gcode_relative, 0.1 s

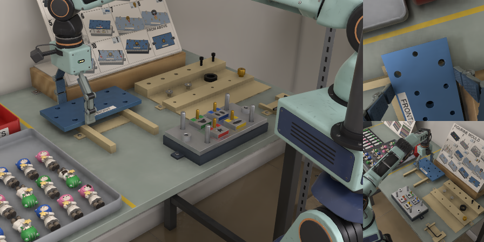R 561 437 833, 0 0 -100, 97 26 0, 119. Base. Camera -579 741 1436, 77 -42 -48, -47 -88 2

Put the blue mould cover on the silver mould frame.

G91 G1 X-0.9 Y-0.4 Z0.0 A0.0 B0.0 C0.0 S109.7
